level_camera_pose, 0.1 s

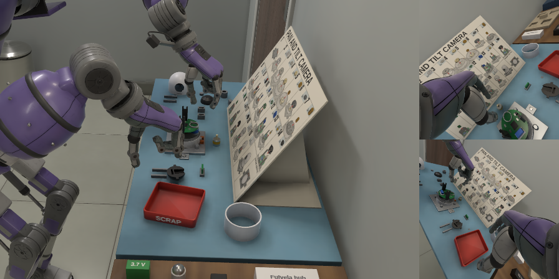R -71 480 663, 0 100 0, 91 1 42, 46, tips 15 5 124, 15 88 125, 7 44 74, -10 40 66. L 13 508 939, 0 100 0, -94 0 35, 20, tips 15 -22 124, 15 -71 126, 7 -43 74, -10 -40 66. Base. Camera 633, 3 55 83, 100 -6 0
R482620416500600500591501542046t500500500i500500500m500500500r500500500 L503627485500600500406500535020t500500500i500500500m500500500r500500500 B500500500

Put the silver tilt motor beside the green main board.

Rm500500499 L507629484500600500412500548020
